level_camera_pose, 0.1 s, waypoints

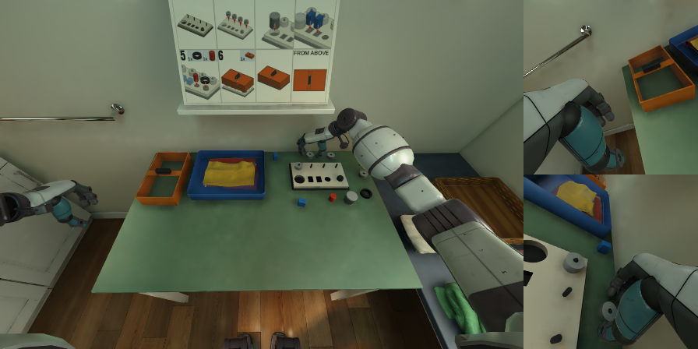R 239 662 650, 5 99 10, -93 0 37, 52, tips 21 22 154, 30 94 155, 5 95 155. L -549 532 268, 1 100 -1, 26 -1 -97, 56, tips 22 -19 154, 30 -96 155, 6 -96 155. Base. Head 0 52. Camera 693, 0 79 61, 100 0 0
R560666413505599510407500537052t500500500i500500500m500500500 L363633317501600499526499403056t500500500i500500500m500500500 B500500500 E500500

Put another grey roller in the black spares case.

R560668413505599511408501538053m500501500 Lm500501500
